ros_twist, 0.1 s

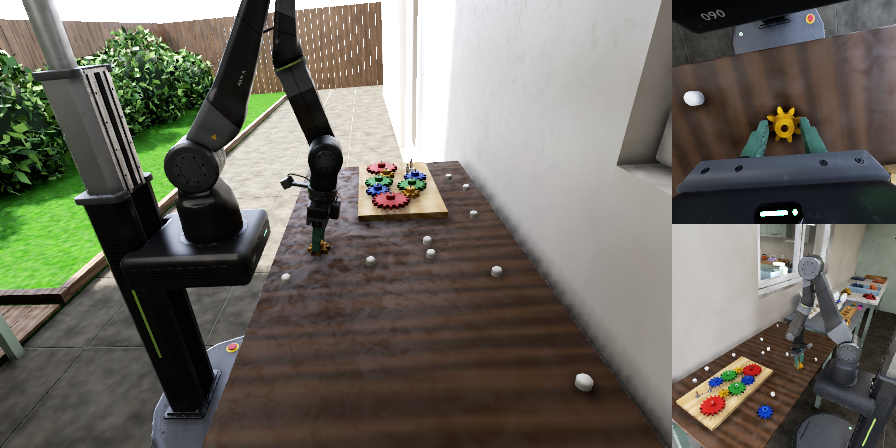R 323 -14 28, -18 2 -98, 10 100 0, 44. Base. Camera 441 -816 490, -8 89 -46, 100 4 -8

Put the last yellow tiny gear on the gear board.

twist: {linear: {x: 0.004, y: 0.000, z: -0.001}, angular: {x: 0.00, y: 0.00, z: 0.00}}
gripper: {position: 0.004}
cmd_vel: {linear: {x: 0.000, y: 0.000}, angular: {z: 0.00}}
